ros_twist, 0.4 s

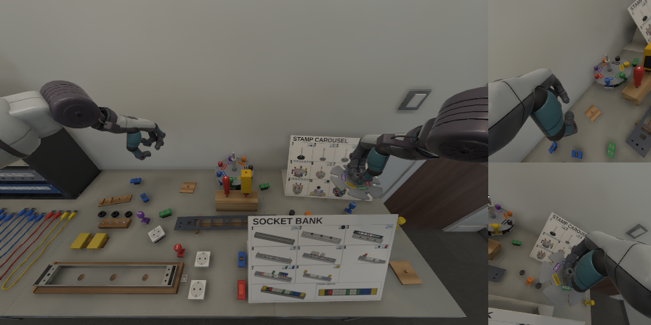R 523 -335 1114, -1 0 -100, 98 -17 -1, 12, tips 21 41 153, 34 74 154, 8 74 154. L 664 334 1084, 1 0 -100, -93 35 -1, 11, tips 24 -36 133, 26 -80 135, 9 -54 93. Base. Head 0 42. Camera 196 0 1458, 74 0 -67, 0 -100 0

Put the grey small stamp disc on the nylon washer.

right_twist: {linear: {x: 0.138, y: 0.199, z: 0.000}, angular: {x: 0.00, y: -0.01, z: -0.09}}
right_gripper: {position: 0.000}
right_thumb: {thumb_x: 0.000, thumb_y: 0.000, thumb_z: 0.000}
right_index: {index_x: 0.000, index_y: 0.000, index_z: 0.000}
right_middle: {middle_x: 0.000, middle_y: 0.000, middle_z: 0.000}
left_twist: {linear: {x: 0.000, y: 0.000, z: 0.000}, angular: {x: 0.00, y: 0.00, z: 0.00}}
left_gripper: {position: 0.011}
left_thumb: {thumb_x: 0.000, thumb_y: 0.000, thumb_z: 0.000}
left_index: {index_x: 0.000, index_y: 0.000, index_z: 0.000}
left_middle: {middle_x: 0.000, middle_y: 0.000, middle_z: 0.000}
cmd_vel: {linear: {x: 0.000, y: 0.000}, angular: {z: 0.000}}
head: {pan: 0.00, tilt: 0.00}
